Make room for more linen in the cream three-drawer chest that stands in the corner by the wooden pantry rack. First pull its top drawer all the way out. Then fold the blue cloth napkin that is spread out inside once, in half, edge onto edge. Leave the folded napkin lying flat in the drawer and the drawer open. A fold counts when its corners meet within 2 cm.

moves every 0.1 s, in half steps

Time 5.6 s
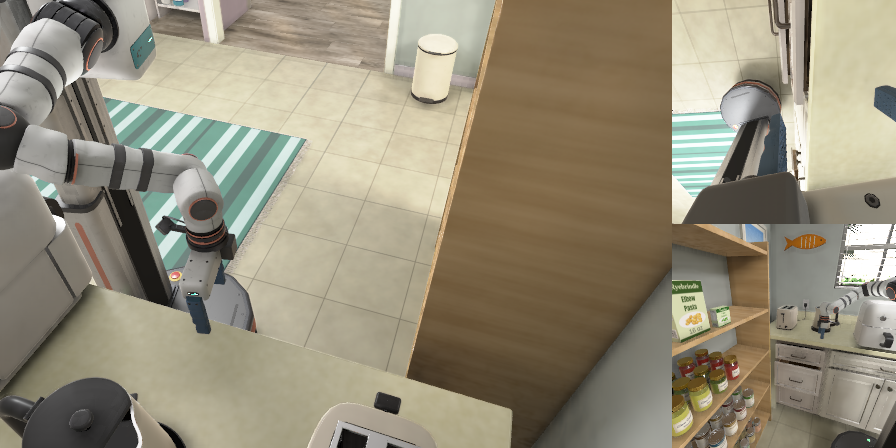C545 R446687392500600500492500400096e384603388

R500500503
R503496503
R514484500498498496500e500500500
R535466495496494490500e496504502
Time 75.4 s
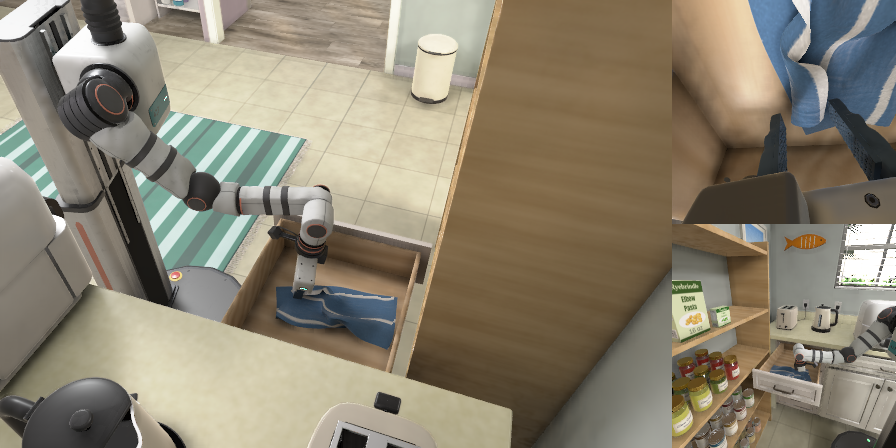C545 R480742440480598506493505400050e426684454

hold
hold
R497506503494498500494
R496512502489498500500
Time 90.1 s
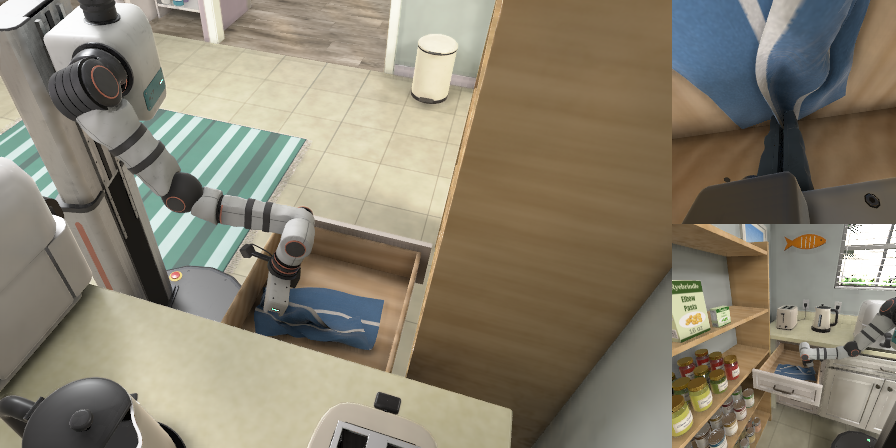C545 R460742421462592492500491400002e418679447

R497500503490488507500
R499498504489486509500
R499498504487486507500
R497500503487488507500
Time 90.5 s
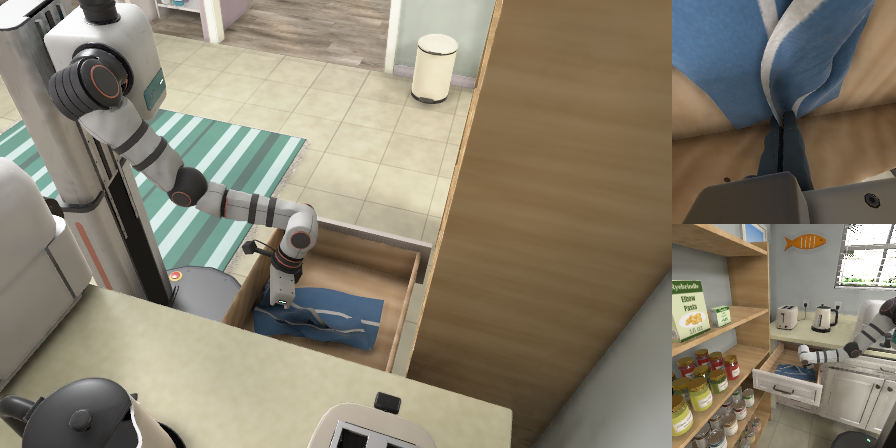C545 R460742422458588479511482402002e420678451

R497498503489488509500
R499498501
R500500503499498501500
hold
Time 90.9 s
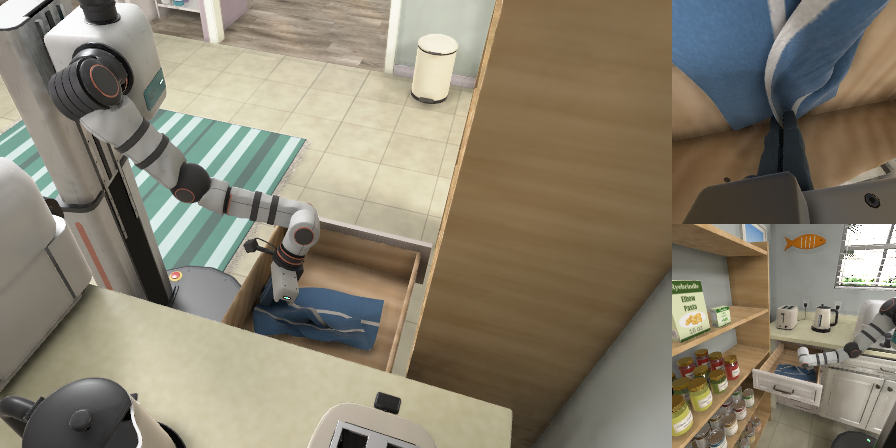C545 R460742422456586474516479403002e421677453

hold
R499498501500500500536
hold
hold
hold
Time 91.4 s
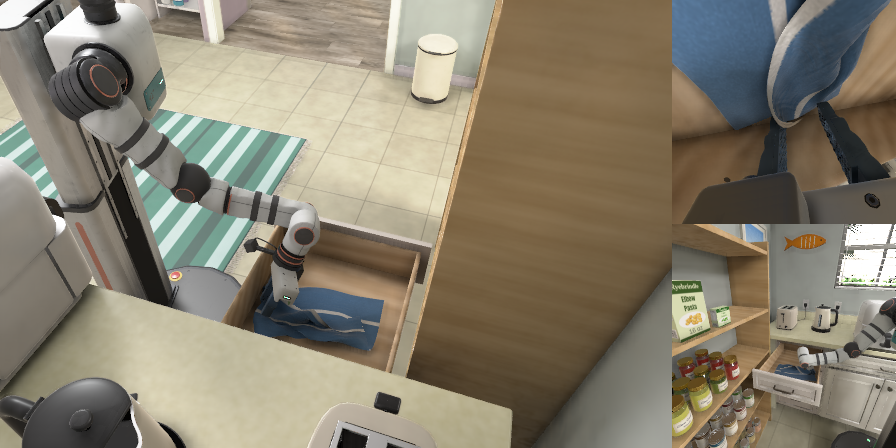C545 R460742422456586474516479403038e421677453

hold
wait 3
R502494513499500499500
R506488525497502497500
R509484531496504496500
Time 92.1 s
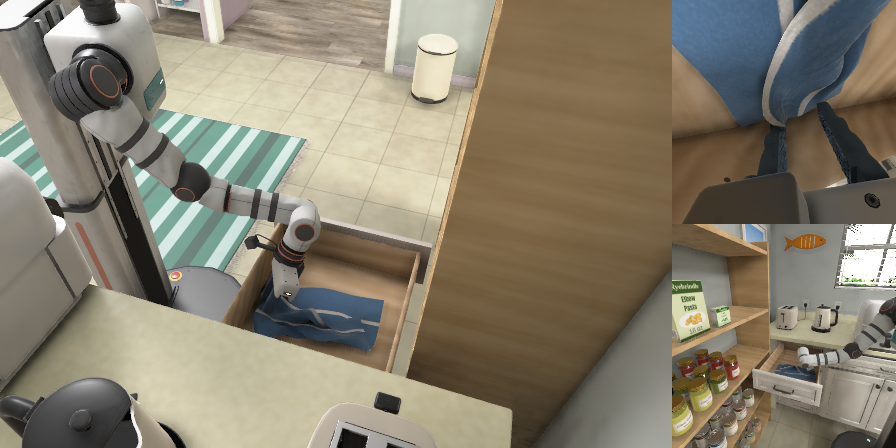C545 R460740425457586474515478404038e421677455

R509484531497504494500
R510482527498504493500
R515480525501506493500
R516478524503508491500
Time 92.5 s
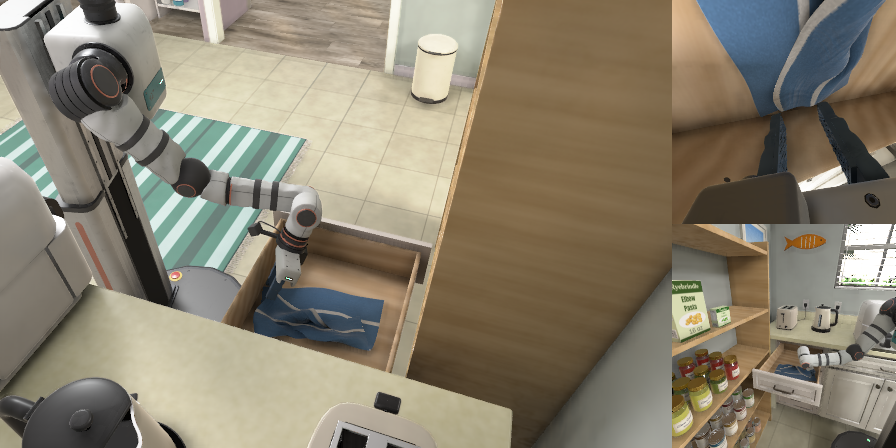C545 R463736431460588474510476403038e420677459

R517478522503508489500
R515478522503508489500
R512480520503508491500
R506490511501506496500
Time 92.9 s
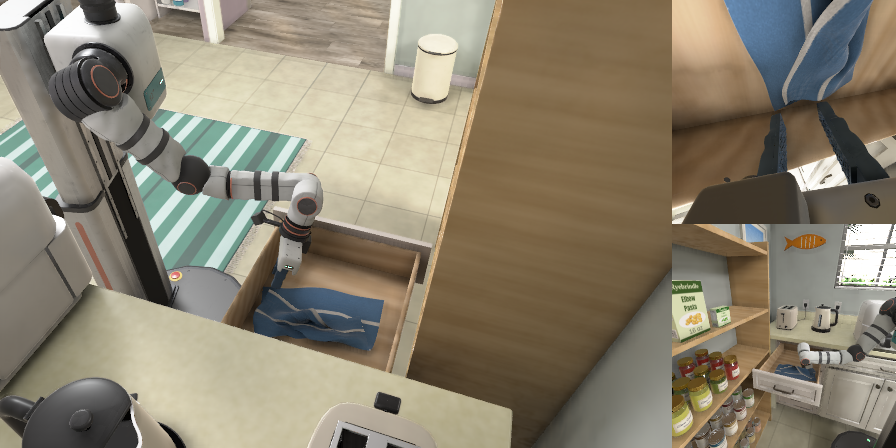C545 R467732435466592479502478402038e420677461

R502496504
hold
hold
R507494498501498493503
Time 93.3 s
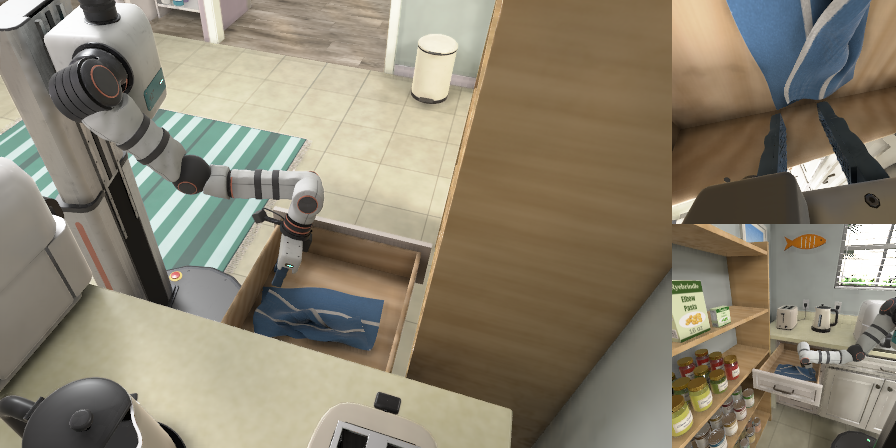C545 R467731435466592479501478402038e420677461

R517488494504498487508
R527480490507496481500
R536474485508496477510
R541470484509496473500
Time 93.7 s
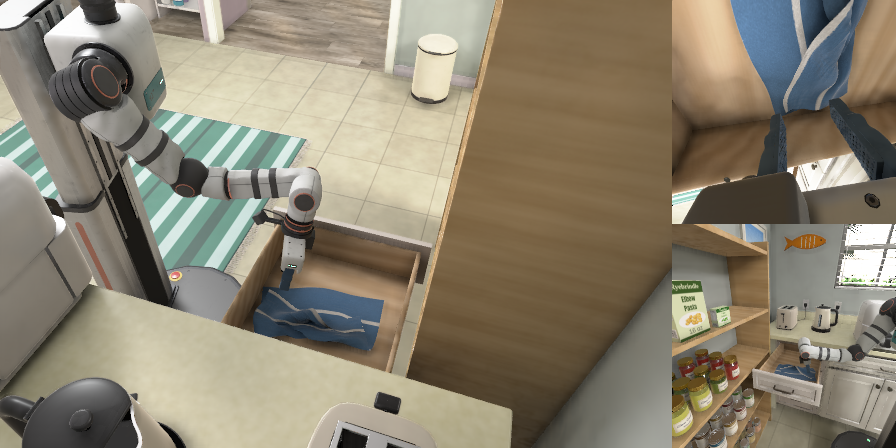C545 R473727433479596483501483401053e420678459

R548468482511498469507
R555466480511498469500
R560464478511498469507
R567464476508500469500
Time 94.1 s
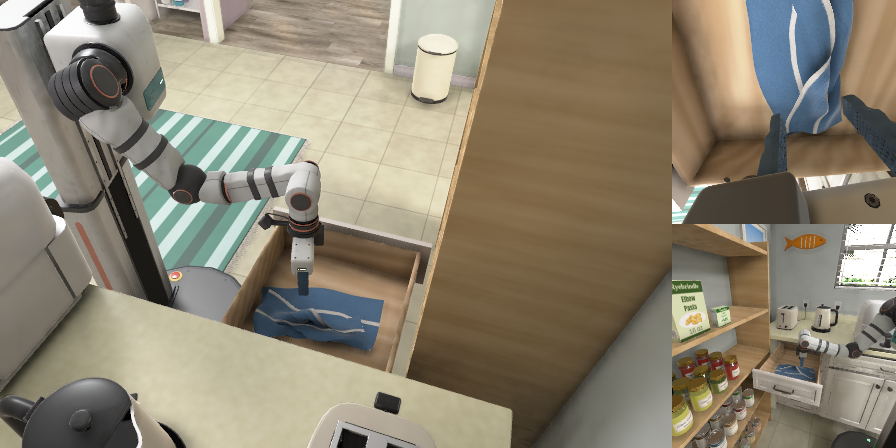C545 R485720428503600492500492400066e420677452

R572464474508502469506
R570466476506502470500
R563468477507502473503
R548474482505502477500
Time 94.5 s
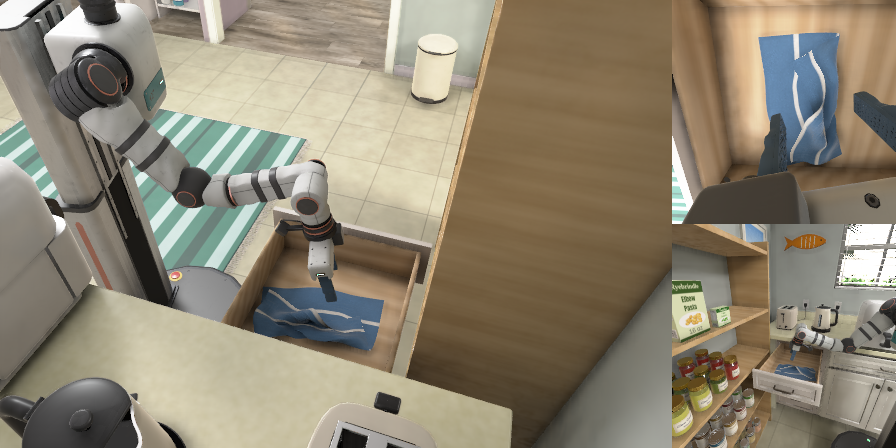C545 R501713423524597498498498400075e425673446

R529484489503502486500
R514492497501502493500
hold
hold
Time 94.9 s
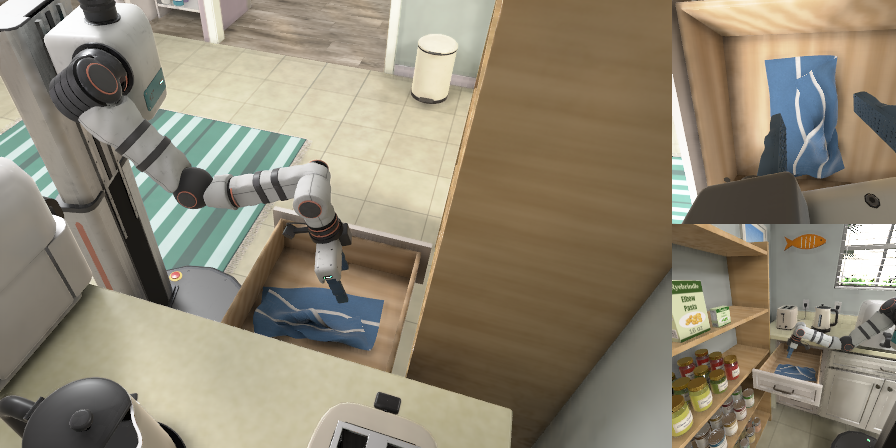C545 R506711421531595499497500400075e426672444

hold
R499502501
R499514501e500516500
R499532501e500536500
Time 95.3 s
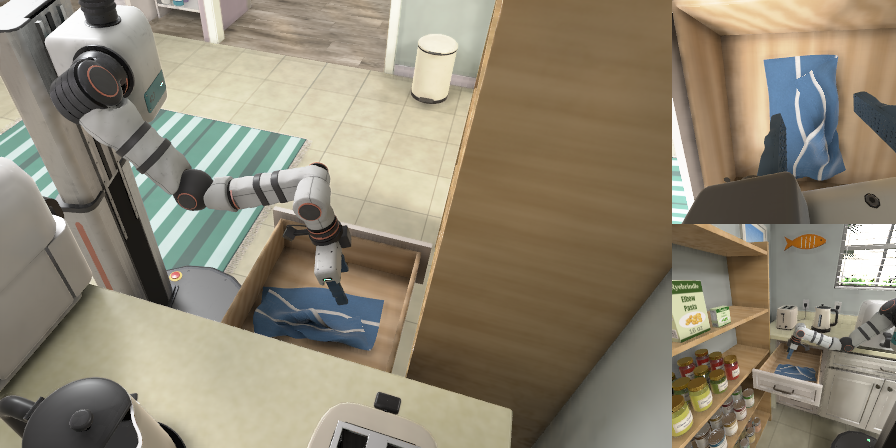C545 R505714421531595499496500400075e426674444

R499544501e499546499
R499550501e497546500
R499552501e497544500
R497542503e499542501
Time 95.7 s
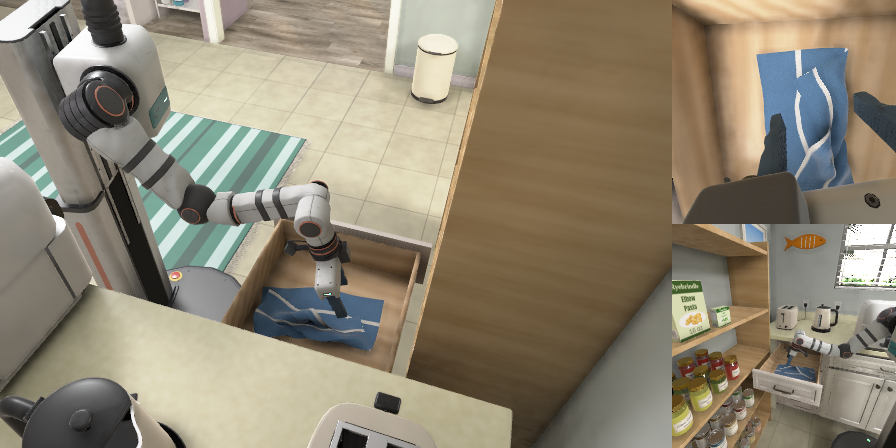C545 R506725421531595499496500400075e426684444

R497536503e500540500
R499532501e500540500
R499524501e501536499
hold
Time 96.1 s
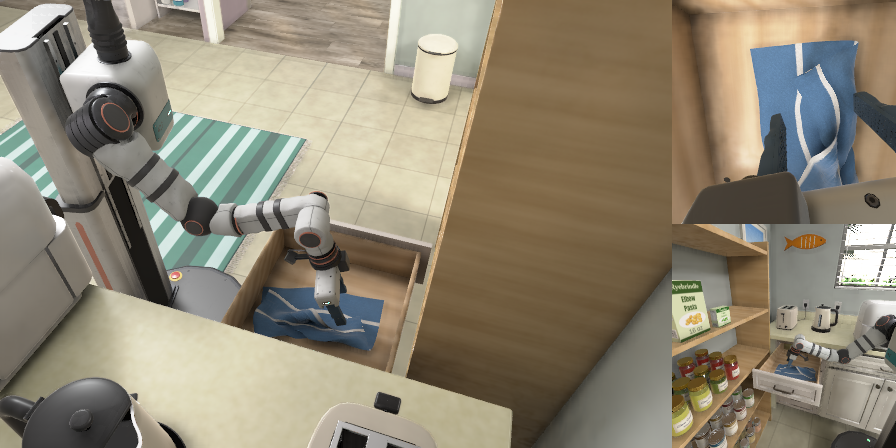C545 R505732421531595499496500400075e426693444

hold
hold
hold
hold
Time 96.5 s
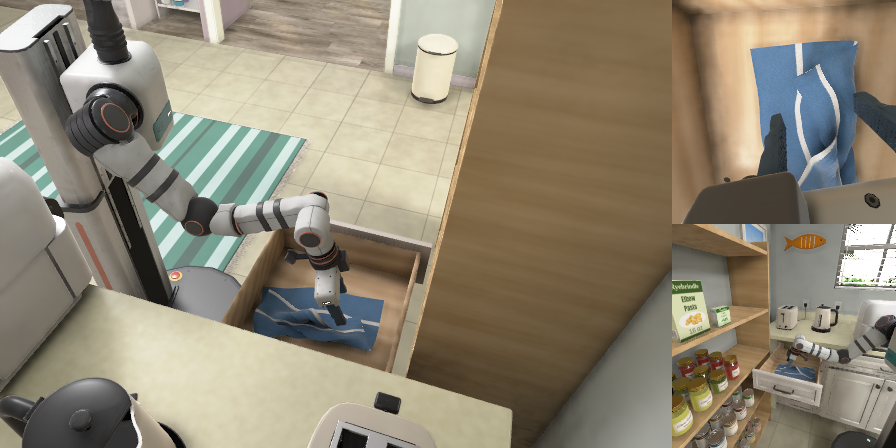C545 R505731421531595499496500400075e426693444

R486506500
R474512498
R467516496
R467520496
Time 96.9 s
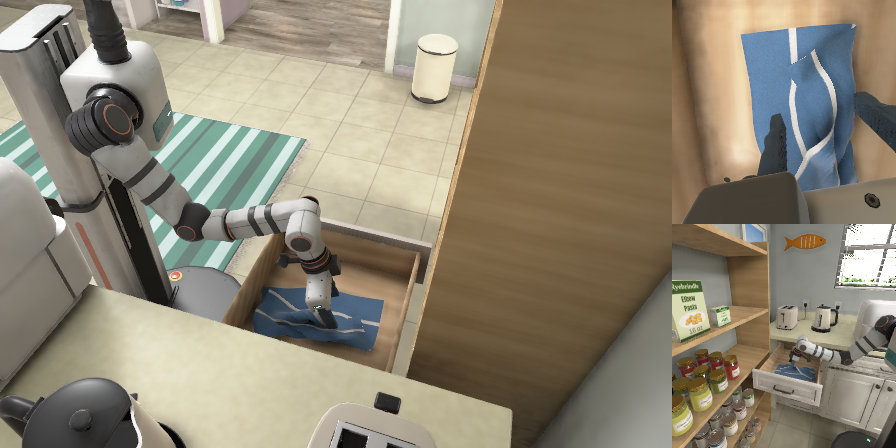C545 R500734420531595499496500400075e422696443

R479524499
R492526503500502500493
R503524506
R509518508500500500483
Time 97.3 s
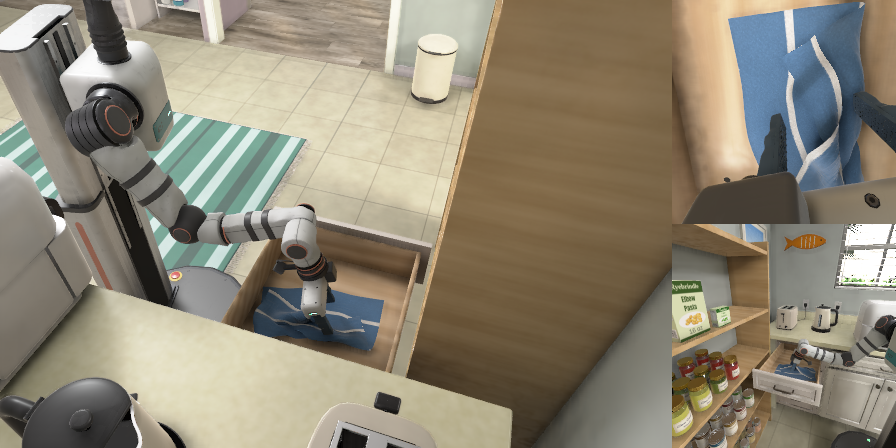C545 R499740420531595499495500400071e419698443

R514512508
R517508505499500499490
R518504504
R518504504500500500493
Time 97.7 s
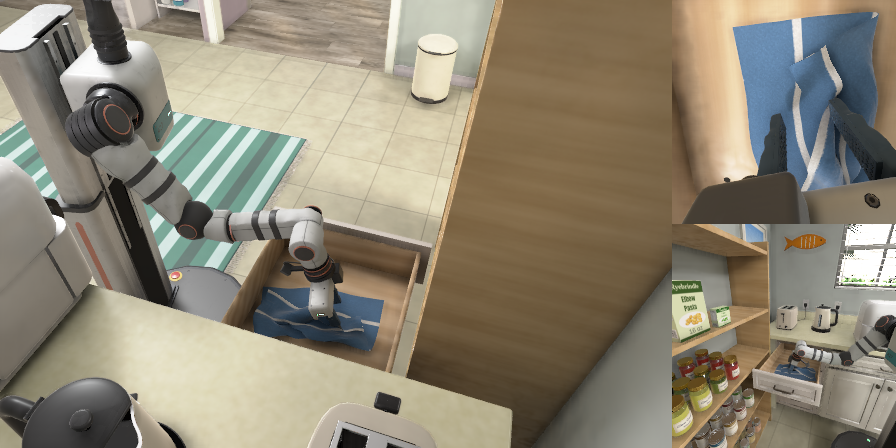C545 R503742421531595499496500400046e422696445

R520502502
R518500501500500500493
R518500501
R516500501499500499500
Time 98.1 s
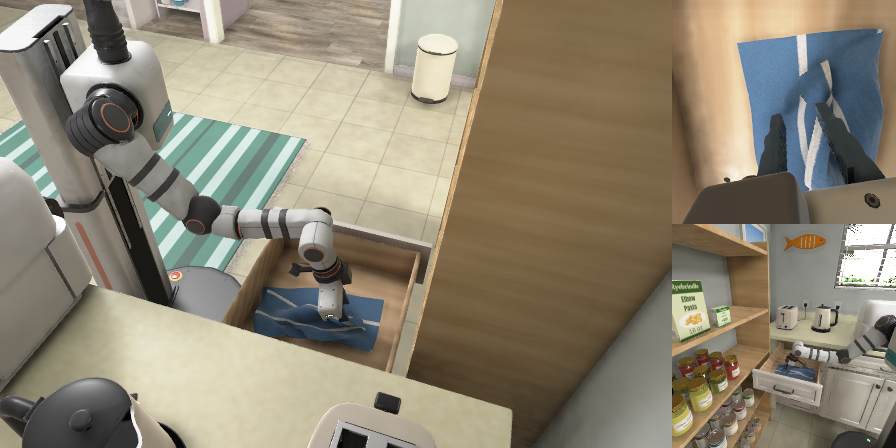C545 R508743421531595499496500400036e427692445

R509500503
hold
hold
hold
R501486499500494503504
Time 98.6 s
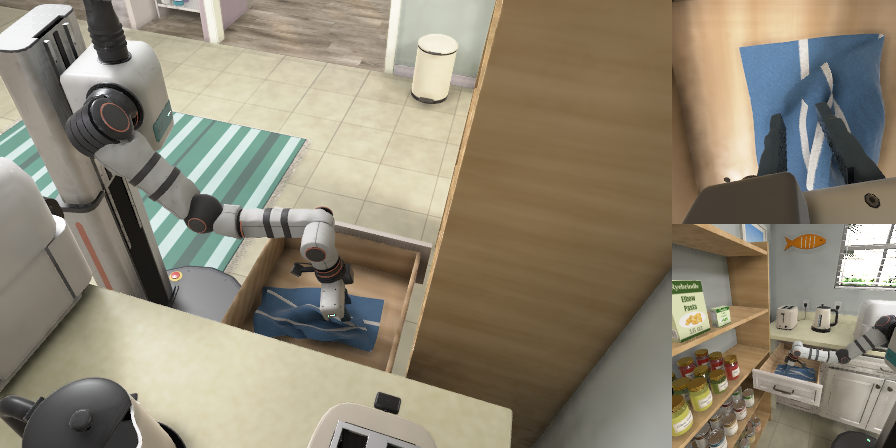C545 R508742421531595499497500400036e428692445

R503476497500486506519
R507484496500478506500
R511496494499474504521
R513500495499476504500
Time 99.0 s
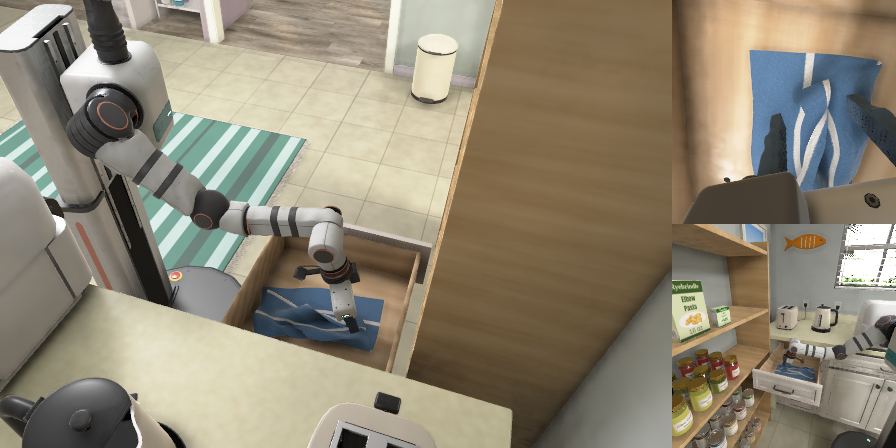C545 R511740420526596504514500401068e432687443

R511500497499478504500
R506500497500486503500
hold
hold
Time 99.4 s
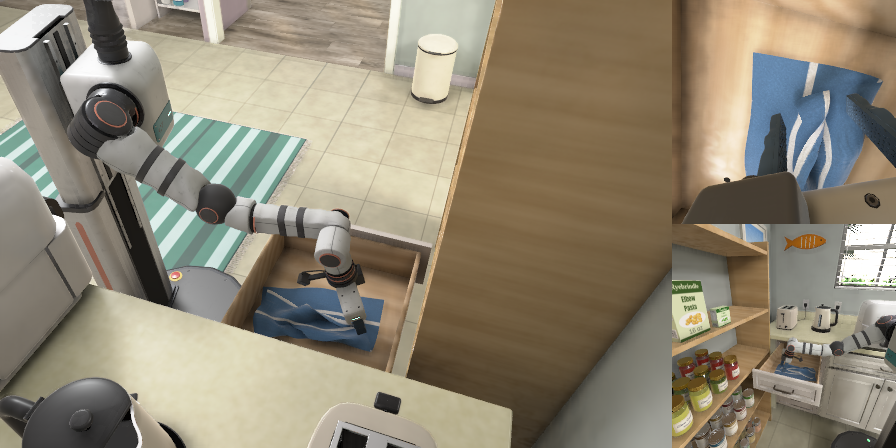C545 R512740419524597506522500402068e436681442

R497498503
hold
R499500501500500500497
R500506500
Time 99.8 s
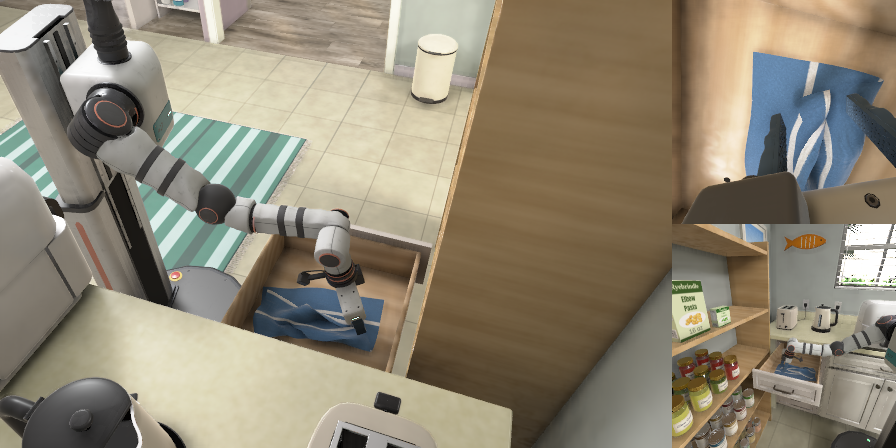C545 R512741419524597506522500402066e436681442

R501510496499500499494
R500514494
R500512497
R500506500
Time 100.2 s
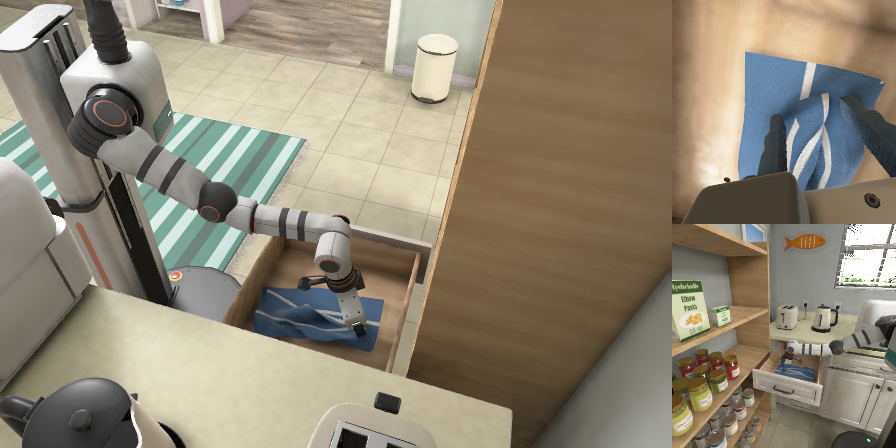C545 R512744418525597506522500402062e437680442

hold
hold
R499498501500502500490
hold
hold
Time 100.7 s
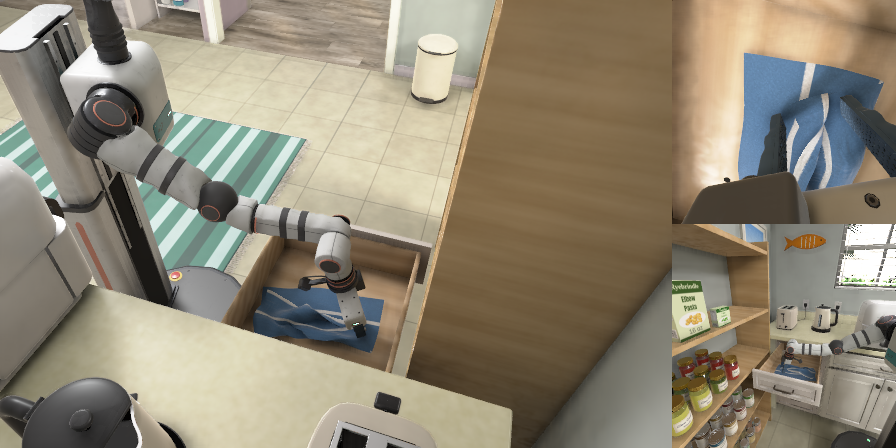C545 R513744418525597505521500402059e437679442

hold
R499498501500500500490
hold
hold
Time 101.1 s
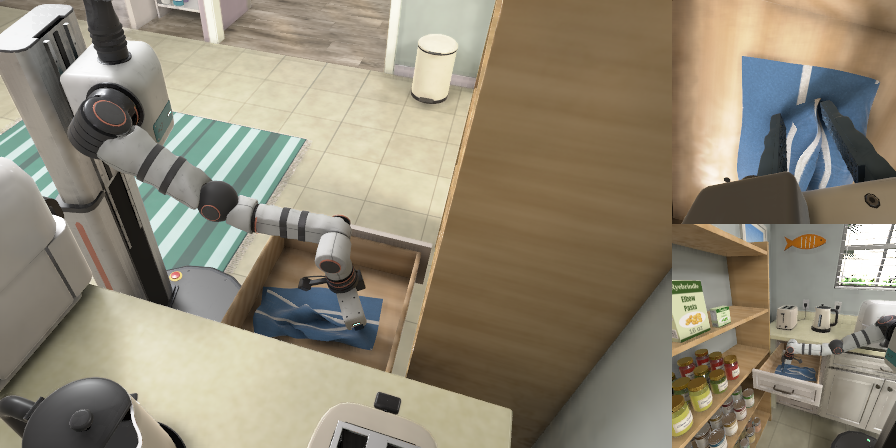C545 R513744418525597505521500402042e438679442

R497498503499500499490
hold
hold
R499498501
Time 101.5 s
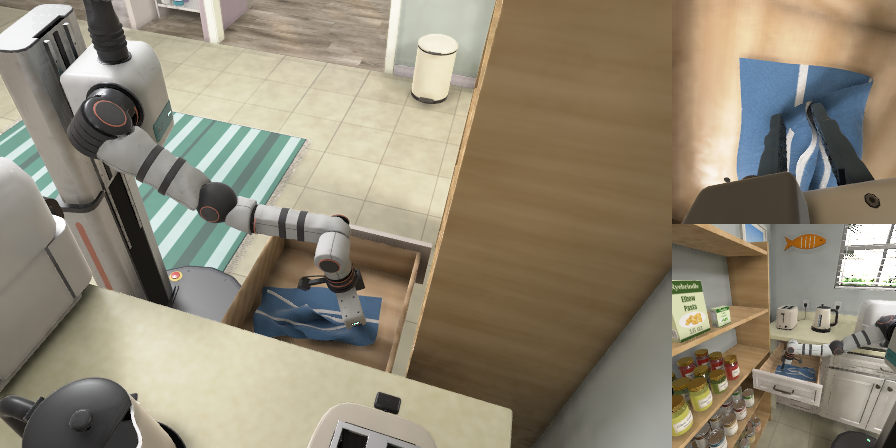C545 R512744418525597505521499402032e437680442

R499498501500500500490
hold
hold
hold
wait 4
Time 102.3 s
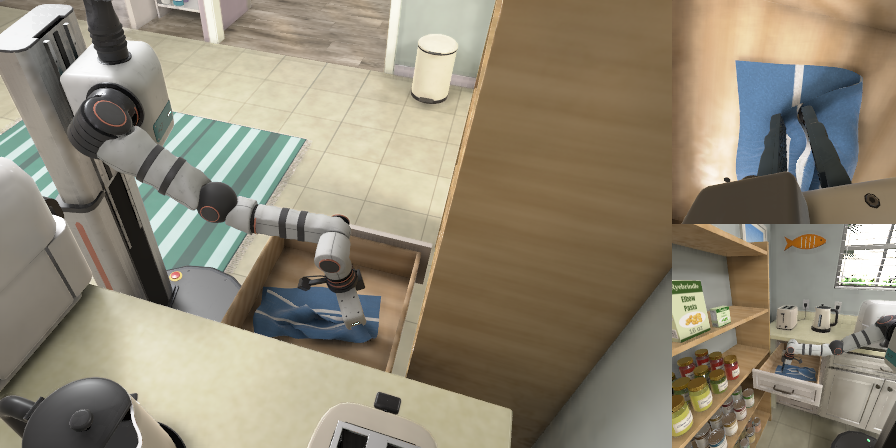C545 R513744418525597505521500402022e437680442

R499500501494500500500
R499502501490500499500
hold
R499500501
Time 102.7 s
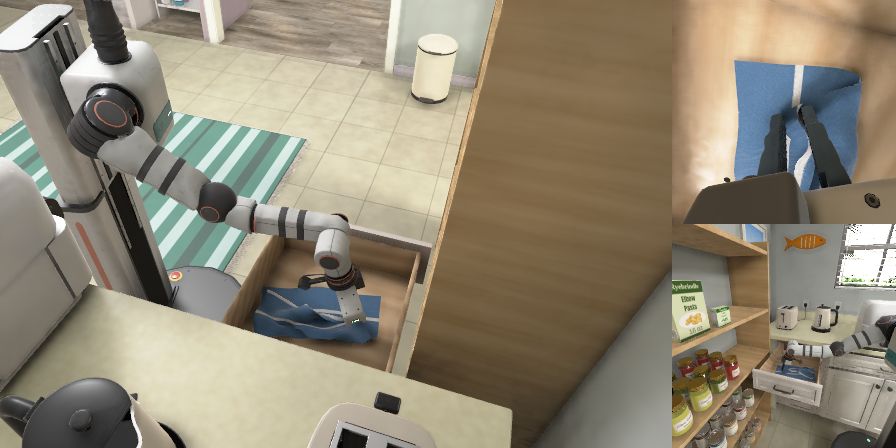C545 R513744418525597501521495402022e436681443

hold
hold
R499498501500500500493
hold
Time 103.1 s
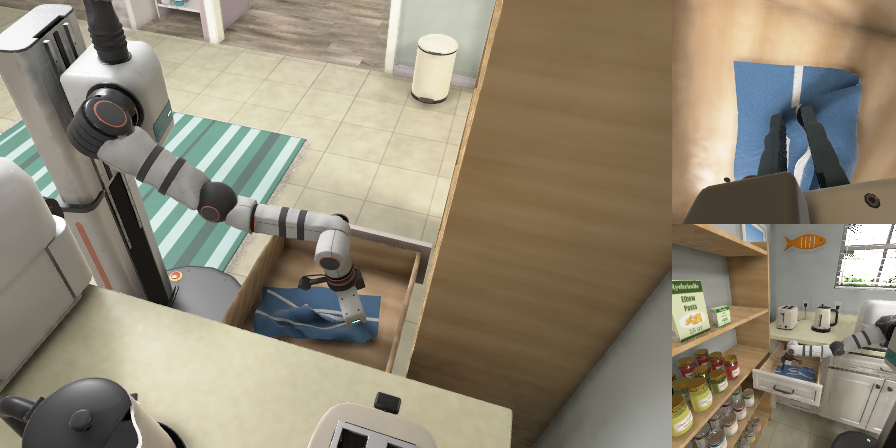C545 R513744418525597501521495402015e437681443

hold
hold
R497500503500500500494
hold
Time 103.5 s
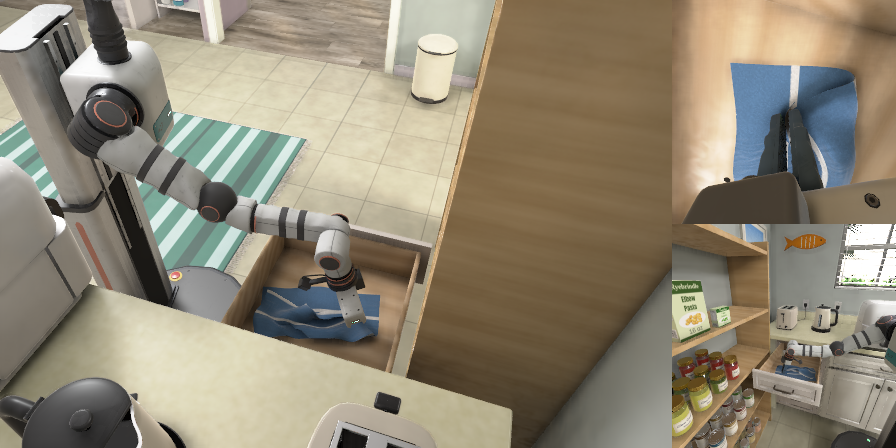C545 R513745418525597501521496402008e437681443

R499498501
R499498501499500499492
hold
hold
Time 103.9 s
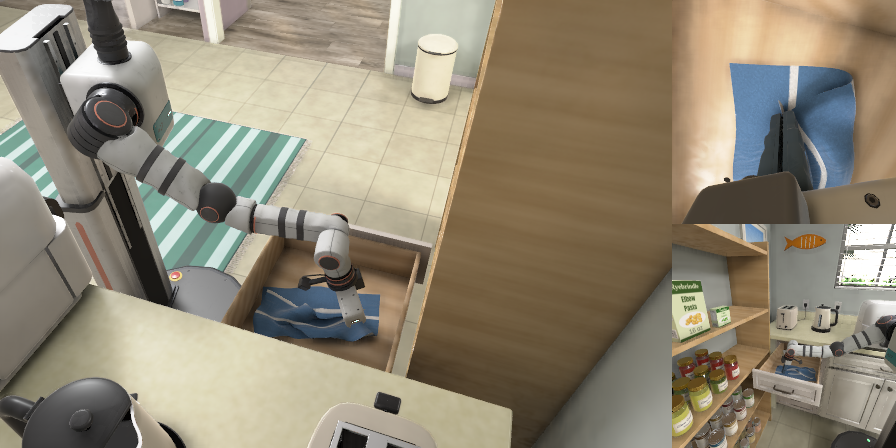C545 R513744418526597501521495402001e436681443

hold
hold
R499486499500504500500
R500472494503508500500
R501464493503510497500
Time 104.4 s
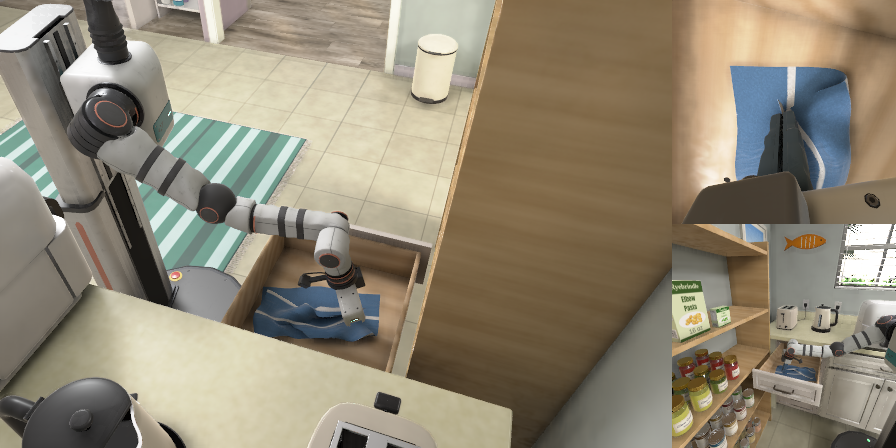C545 R513742417526597500518496402001e436682443

R501462490503510497500
R501466487504512496500
R503466486503514494500
R504466484503514494500
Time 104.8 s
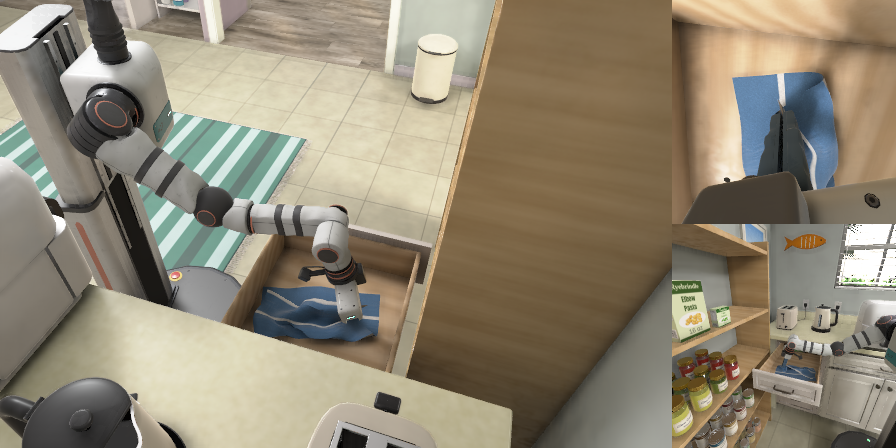C545 R514734414530596500508497400001e435682441

R502468483503514494500
R502470483503512494500
R501474487504512496500
R501482493
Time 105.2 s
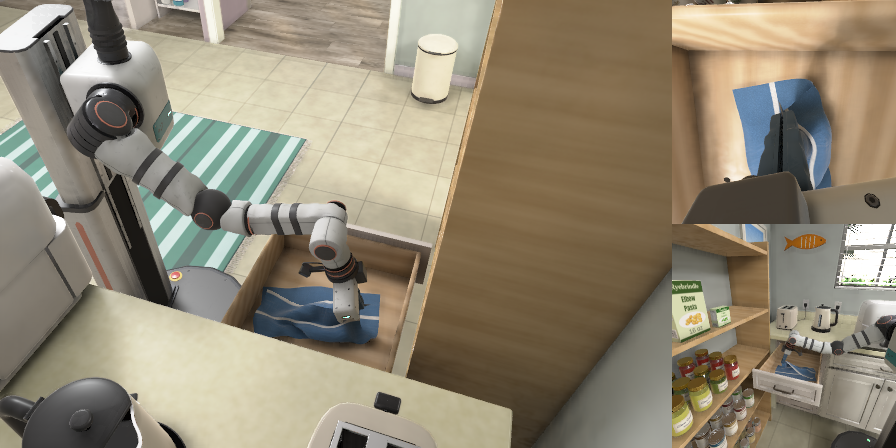C545 R515728410533594499498500400001e435682438

hold
hold
hold
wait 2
R503500517497502497500
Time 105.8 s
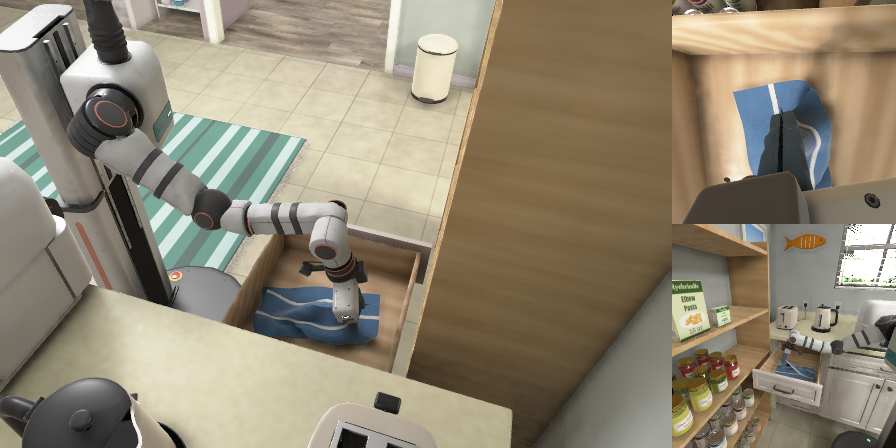C545 R515727410533594499498500400001e435682438

R511502532493506496500
R514504538493506496500
R515506539493506496500
R514508538493506496500
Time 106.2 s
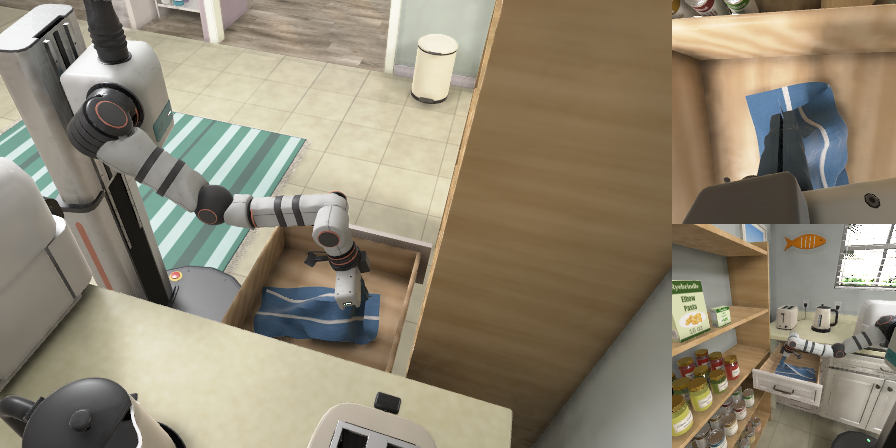C545 R518728417536593493494495400001e435684444

R514510538494506497500
R514512538493506499500
R512514537493506499500
R511516535494506500500
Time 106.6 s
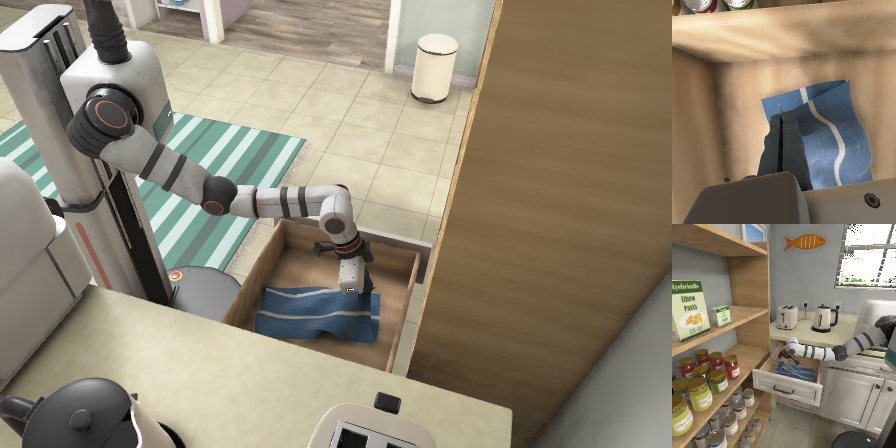C545 R521731426537592487489490401001e436683451

R509518534494506500500
R506522525494506500500
R505526515496504499500
R503526508496502499500
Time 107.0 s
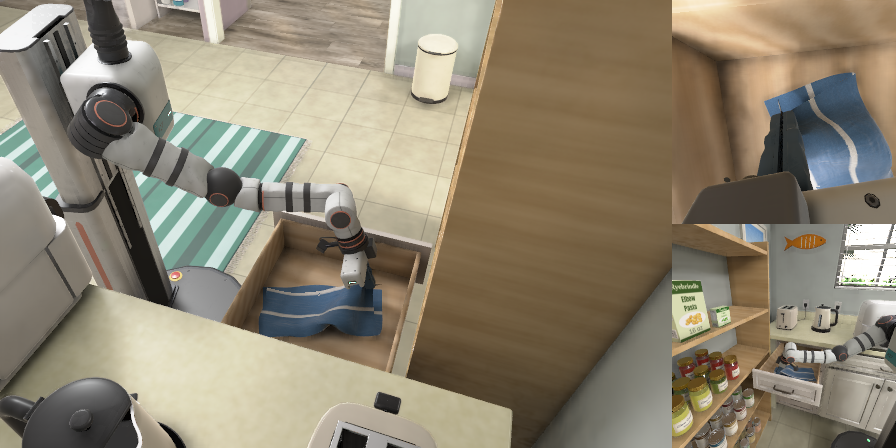C545 R523736431536592482485486402001e438681456

R500526506497502500500
R499524504497502500500
R499520501497502500500
R499512501
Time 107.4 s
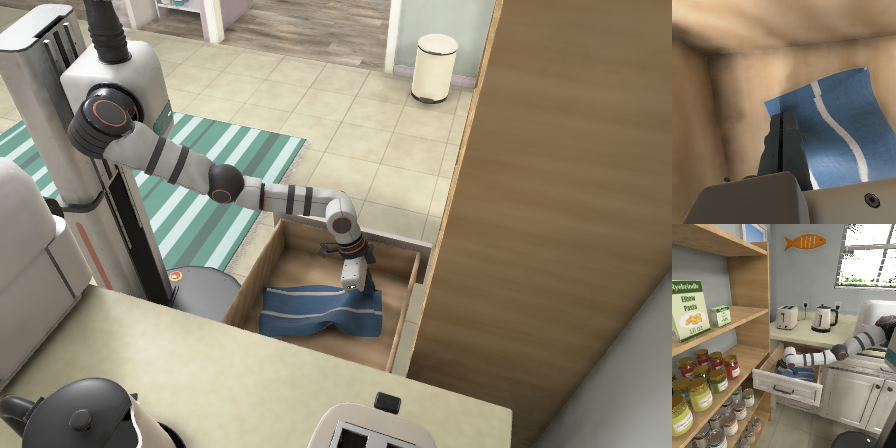C545 R523742431535591480484484403001e439679456

hold
hold
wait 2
R497498503500500500528
hold
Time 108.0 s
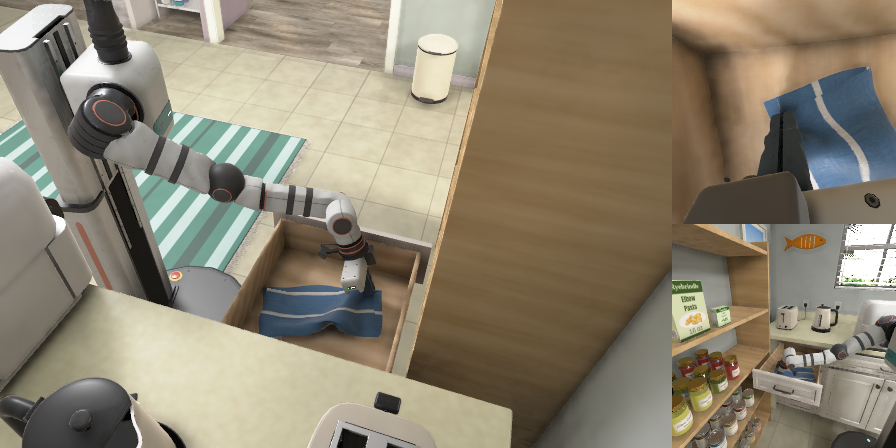C545 R523743431535591480484484403001e439679456

hold
R497498500
hold
hold
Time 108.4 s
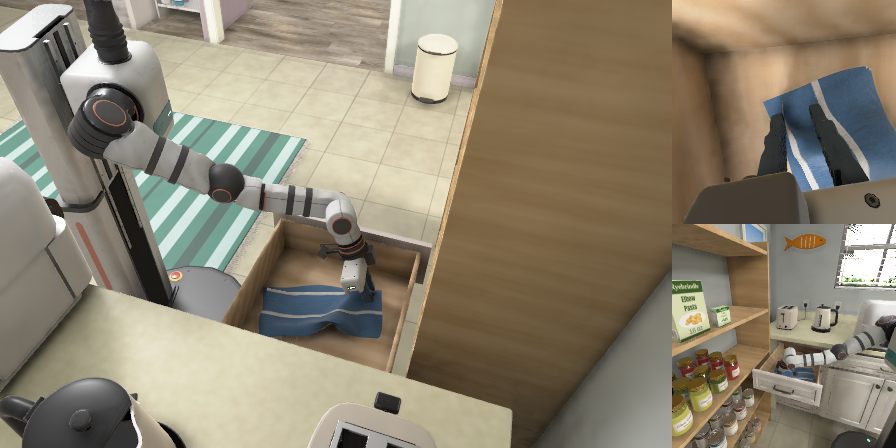C545 R523743431535591479484484403030e439679456

R499498501
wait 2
R502488516504498498500
R503476528510494498500
R498466526513494501500
